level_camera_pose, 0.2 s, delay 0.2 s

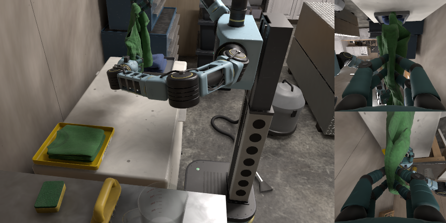R -126 314 1178, -43 77 -48, 86 18 -47, 0, tips 18 -5 132, 19 10 132, -19 9 132, -19 -7 132. L -139 511 1076, 17 15 97, -98 -3 17, 0, tips 19 9 132, 19 -7 132, -19 -12 131, -19 3 131. Base. Camera 764, 1 59 81, 100 -1 0
R469578545457577452586518453000t500500500i500500500m500500500r500500500 L465628519517515597402497517000t500500500i500500500m500500500r500500500 B500500500

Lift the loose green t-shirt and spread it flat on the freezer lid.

R469579547458578453588521457000t500531478i500457466m500458466r500541466 L464623512508536593401491512000t500470480i500542465m500540471r500461467
